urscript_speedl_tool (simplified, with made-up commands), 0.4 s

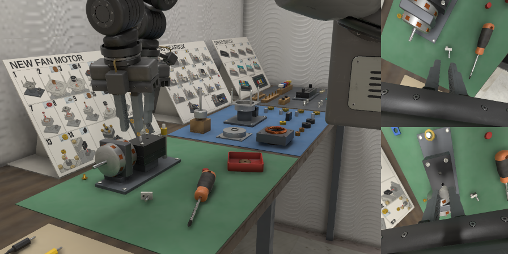R -110 209 852, -5 100 -7, 88 1 -48, 17. L -111 184 696, 5 98 19, 97 0 -22, 17. Base. Camera 345, 0 26 96, 100 1 0

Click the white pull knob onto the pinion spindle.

right: speedl(in_tool([-0.008, -0.010, 0.011, -0.02, 0.11, 0.01]), a=5)
right: rq_move(255)
left: speedl(in_tool([-0.088, -0.015, 0.008, 0.02, -0.33, -0.22]), a=5)
left: rq_move(216)
set_base([0.000, 0.000, 0.000])
